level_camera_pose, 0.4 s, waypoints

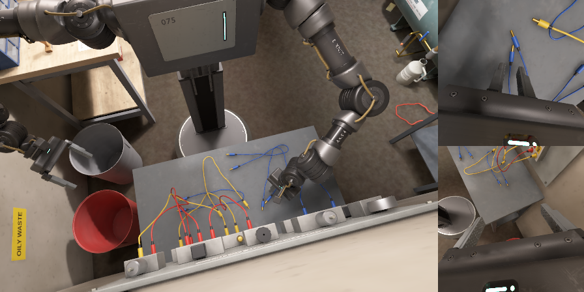R -486 788 202, 67 67 -31, -8 -34 -94, 110. L 177 1011 160, -18 97 -17, -68 0 73, 24. Base. Camera 1078, -4 94 33, 100 4 0
R379697301567567469492466406110 L544753290482597483432500573024 B500500500

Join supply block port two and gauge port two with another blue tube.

L544759290466585461425500566024
